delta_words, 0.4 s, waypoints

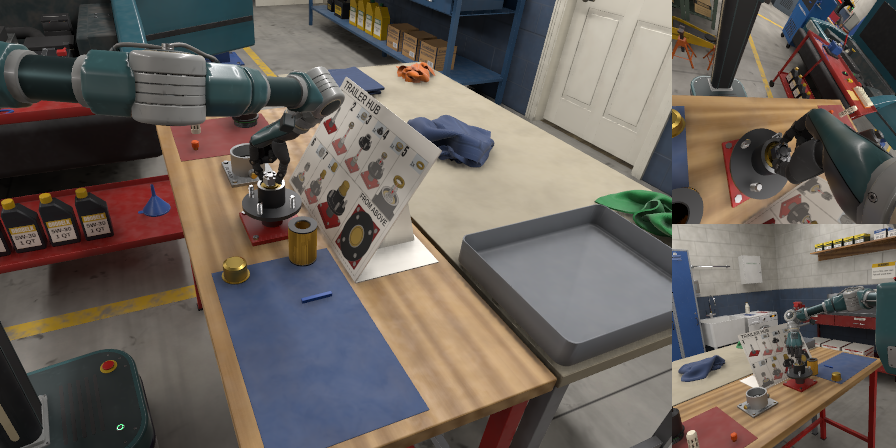R -123 506 903, -1 100 0, -93 -1 37, 12, tips 14 28 124, 16 65 126, 7 45 63, -10 43 56, -22 41 51. Base. Camera 633, 2 57 82, 100 -4 0

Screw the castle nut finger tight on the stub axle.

R up 2 tipaway 1 ccw 17 open 4t500497500i500502500m500500500r500500500l501500500
